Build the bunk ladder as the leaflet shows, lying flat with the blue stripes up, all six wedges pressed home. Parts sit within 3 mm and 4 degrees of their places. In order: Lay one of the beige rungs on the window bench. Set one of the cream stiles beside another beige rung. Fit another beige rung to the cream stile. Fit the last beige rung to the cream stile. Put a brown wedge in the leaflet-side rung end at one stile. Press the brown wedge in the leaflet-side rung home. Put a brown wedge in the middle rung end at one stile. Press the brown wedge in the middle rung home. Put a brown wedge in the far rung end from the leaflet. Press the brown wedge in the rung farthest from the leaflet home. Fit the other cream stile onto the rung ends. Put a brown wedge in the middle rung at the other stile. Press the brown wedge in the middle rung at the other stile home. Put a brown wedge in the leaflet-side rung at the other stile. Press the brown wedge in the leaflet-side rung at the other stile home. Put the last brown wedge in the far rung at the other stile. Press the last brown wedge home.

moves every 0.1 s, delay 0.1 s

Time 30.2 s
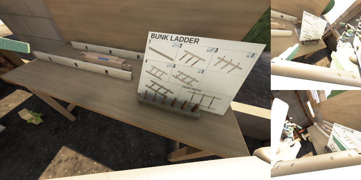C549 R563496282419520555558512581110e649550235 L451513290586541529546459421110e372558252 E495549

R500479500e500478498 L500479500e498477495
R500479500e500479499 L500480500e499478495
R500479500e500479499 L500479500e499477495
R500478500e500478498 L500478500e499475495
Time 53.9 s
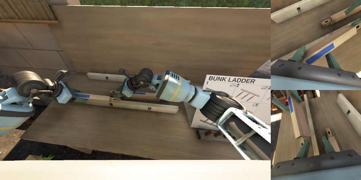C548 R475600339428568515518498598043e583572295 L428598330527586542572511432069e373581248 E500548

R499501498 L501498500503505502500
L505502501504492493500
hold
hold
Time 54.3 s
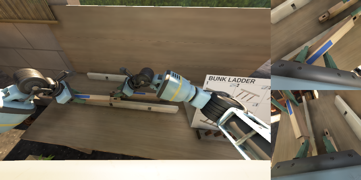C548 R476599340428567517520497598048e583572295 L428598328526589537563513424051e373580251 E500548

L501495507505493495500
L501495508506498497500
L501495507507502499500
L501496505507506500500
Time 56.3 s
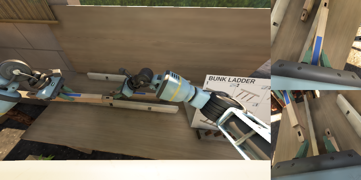C548 R475600339428568515518498598049e583572295 L420593325540590515503515401026e369571251 E500548

L500499500500499499500
hold
hold
R500507494499499498500 L500499501500496499500
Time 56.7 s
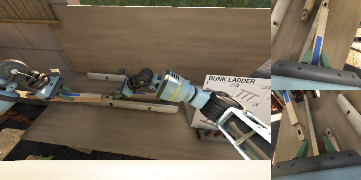C548 R475600339428568515518498598049e583572295 L420593325541590515505515401025e369571251 E500548

R501515487498497496500 L500498502499492498500
R501517485498496496500 L501498504499488496500
R501514488499496496500 L504499507499485495500
R501509492 L506499509499484495500
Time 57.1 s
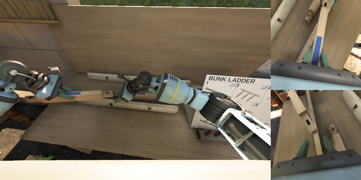C548 R476606334431572510514499599049e582573295 L421593327542589520519513403025e369572250 E500548

R500503497 L507498509499484495500
L506498509500484495500
L504498508500483495500
L501498506500483495500
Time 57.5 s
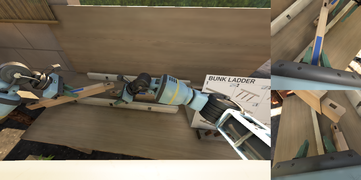C548 R476607333432573509513499599049e582573294 L423592331542586530544510411025e369573250 E500548

L497498503501484495500
L491498500501484495500
L487498498501484495500e493498482
L482498496501484496500
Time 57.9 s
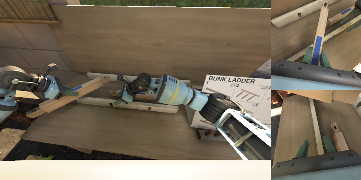C548 R476607333432573509513499599049e582573295 L421592332539582541566506425025e368573245 E500548

L479498494502484496500
L476498493502484496500
L476499492502484496500
L477498492502484496500e493491473
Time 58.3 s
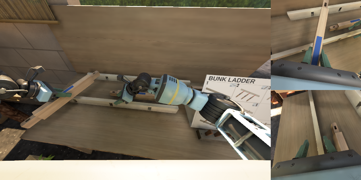C548 R476607333432573509513499599049e582573295 L411591330533578553583503444025e363569234 E500548

L479498494503484496500e498501476
L484498496503487497500e501506483
L490499498502491498500e501505490
L496499499e501504497
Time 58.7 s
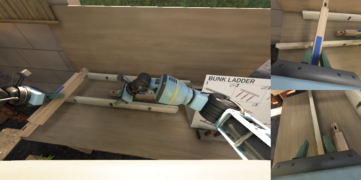C548 R476607333432573509513499599049e582573295 L403591327524575562593501463025e361568224 E500548

L499499500500499500500
L500499500
hold
R500502500499500500496
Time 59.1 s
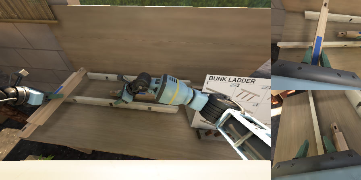C548 R476607333432573509513499599049e582573294 L402590327523574563594500465025e362569223 E500548

R499511502
R497520503
R495527504500501500500
R494528505
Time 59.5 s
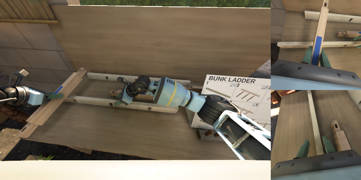C548 R475613334432573508513500599045e581575294 L402590327523575563594500465025e362569223 E500548

R492522504
R490513503
R493506501
hold
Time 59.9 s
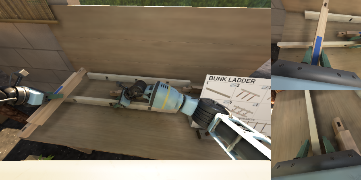C548 R471621335432573509513500599045e576579293 L402590327523575563594500465025e362569223 E500548

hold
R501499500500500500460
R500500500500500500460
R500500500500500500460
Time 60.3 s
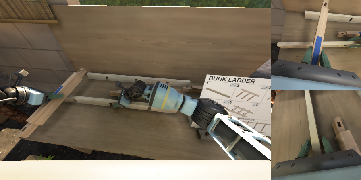C548 R471621335432573509513500599033e575580293 L402590327523574563594500465025e362569223 E500548

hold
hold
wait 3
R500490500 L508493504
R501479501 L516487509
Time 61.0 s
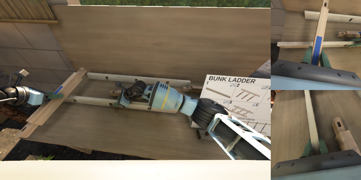C548 R471621335432573509514500599022e575580293 L403590327523575562594500465025e362569223 E500548

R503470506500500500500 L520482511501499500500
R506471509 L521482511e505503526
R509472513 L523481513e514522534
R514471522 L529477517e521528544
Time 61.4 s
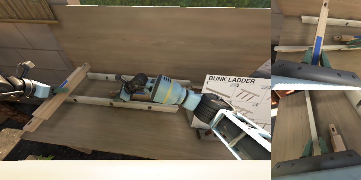C548 R473608339433573509514500599018e577573296 L413582333523574563594500466025e363569237 E500548

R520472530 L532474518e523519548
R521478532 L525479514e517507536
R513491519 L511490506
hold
